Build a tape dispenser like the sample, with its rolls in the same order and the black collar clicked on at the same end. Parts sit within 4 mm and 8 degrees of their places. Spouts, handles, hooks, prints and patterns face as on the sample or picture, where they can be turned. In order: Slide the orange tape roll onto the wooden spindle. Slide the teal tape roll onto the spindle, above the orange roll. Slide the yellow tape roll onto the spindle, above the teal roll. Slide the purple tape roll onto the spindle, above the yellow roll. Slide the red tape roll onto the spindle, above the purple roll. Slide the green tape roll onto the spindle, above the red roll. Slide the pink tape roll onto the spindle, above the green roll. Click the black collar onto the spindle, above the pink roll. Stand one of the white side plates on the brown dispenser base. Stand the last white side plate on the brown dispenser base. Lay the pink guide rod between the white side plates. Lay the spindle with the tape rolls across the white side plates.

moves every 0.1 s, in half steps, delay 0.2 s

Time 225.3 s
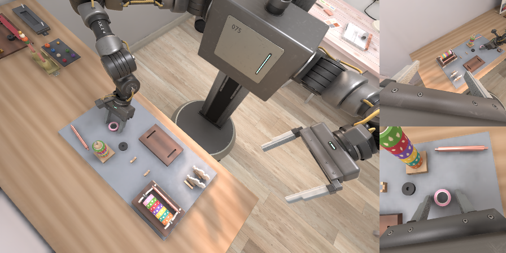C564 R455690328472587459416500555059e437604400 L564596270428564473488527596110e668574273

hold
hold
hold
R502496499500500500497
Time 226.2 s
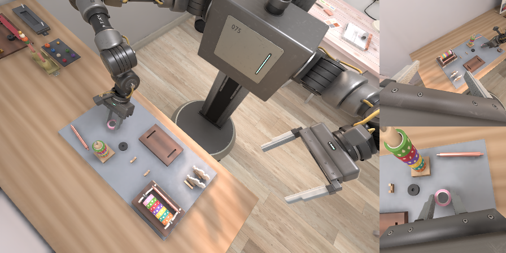C564 R455680328472587459416500555038e437597400 L564596270428564473488527596110e668574273

R495402457
R493412438
R491424425500498500500e530452459
R488450413
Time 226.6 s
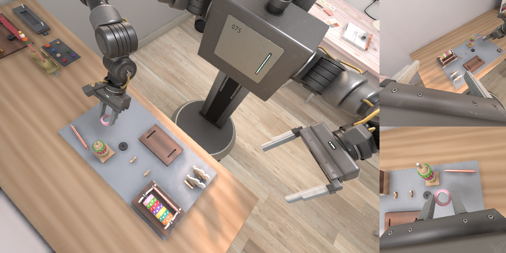C564 R454662322473587458416500554038e439587399 L564596270428564473488527596110e668574273

R489476410
R491506430
R494522455
R497520481
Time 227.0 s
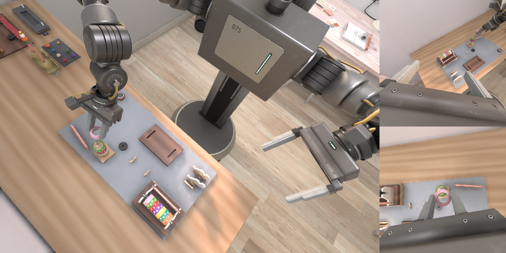C564 R452654302474587458415500553038e447581386 L564596270428564473488527596110e668574273

hold
hold
hold
R499520498
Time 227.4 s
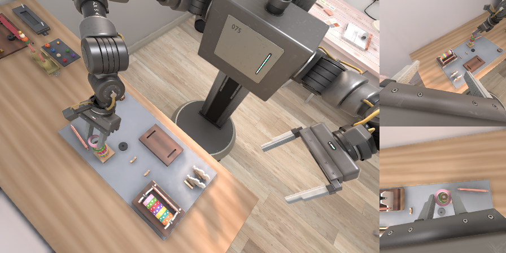C564 R452656300474587458415500553038e448583384 L564596270428564473488527596110e668574273

R496540497
R497548499
R498542501
R501524502
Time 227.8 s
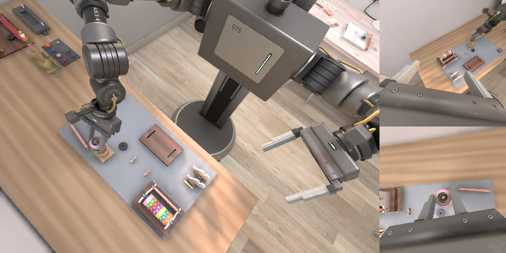C564 R451662300473587458415500553038e447587383 L564596270428564473488527596110e668574273

hold
R500500500
hold
R500500500500500500514
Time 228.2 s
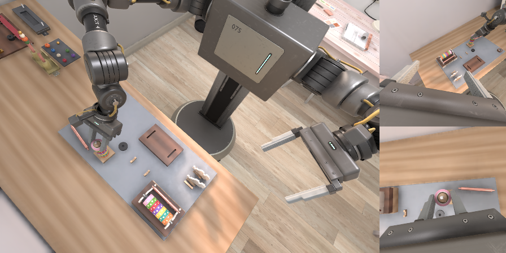C564 R451666300473587458415500553038e447589383 L564596270428564473488527596110e668574273

R500500500
hold
hold
R500498500
hold
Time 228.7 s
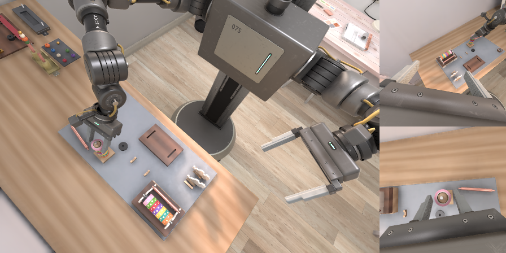C564 R451666300473587458415500553052e447589383 L564596270428564473488527596110e668574273

R501496502
R508482514
R519474526502500499500
R539500538504496498500e499484510
R558542543507492496500e499510498
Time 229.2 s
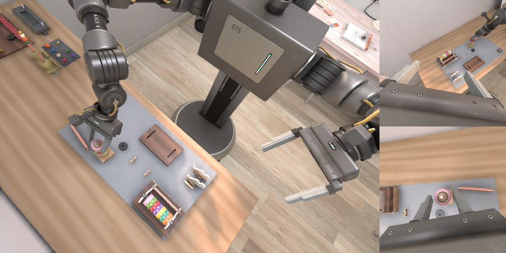C564 R452663301474587458415500553052e446587385 L564597270428564473488526596110e668574273

R564572538509492495500e499536487
R560584526509492495500e504544477
R545574516505492497500
R528554510504494498500
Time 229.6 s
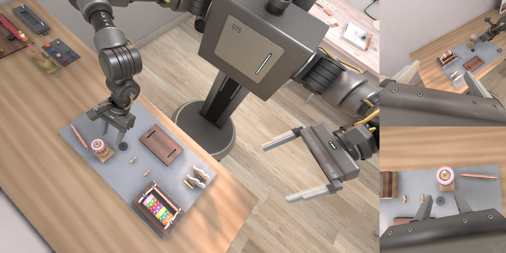C564 R464673309478589461413499549052e446592383 L564596270428564473488527596110e668574273

R513530507
hold
hold
hold
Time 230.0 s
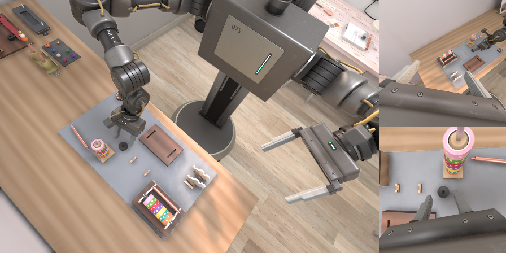C564 R469682311480590462411499546052e447597381 L564596270428564473488527596110e668574273

R495516491
R491532484
R491540484
R493534488
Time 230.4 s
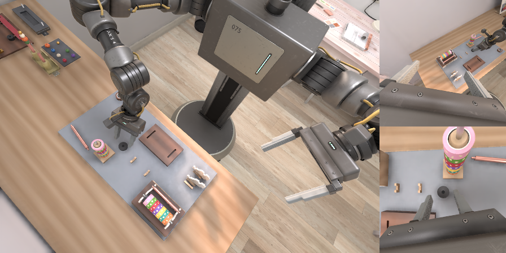C564 R468685310480590462411499546052e447599380 L564596270428564473488527596110e668574273

R496520493
hold
hold
hold
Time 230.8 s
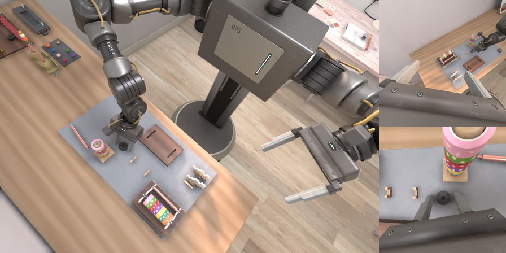C564 R467690308480591463411499546052e447603379 L564596270428564473488527596110e668574273

R498500501500500500460
R498500501500500500460
R500500500500500500460
R500498500500500500460
R500498500500500500466
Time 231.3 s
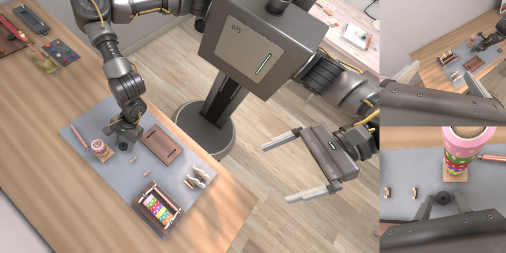C564 R467690308480590462411499546042e447603379 L564596270428564473488527596110e668574273

hold
R500496500
R500476500
R500450500
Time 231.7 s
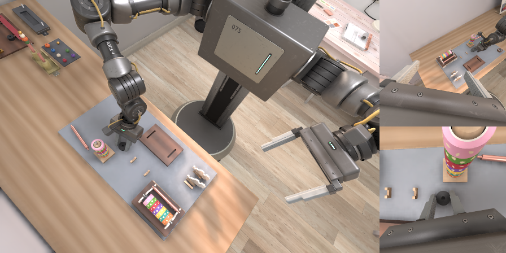C564 R467690308480590462411499546034e447603379 L564596270428564473488527596110e668574273

R500422500
R502404499e505432509
R500396500502502499500e509426509
R495396498e509428513
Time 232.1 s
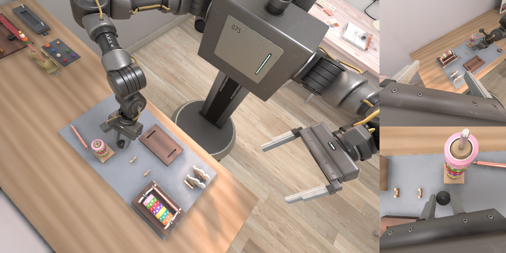C564 R467681308480590462411500546034e447597380 L564596270428564473488527596110e668574273

R482402492500502500500
R465412483
R442448470500502500500
R427486463
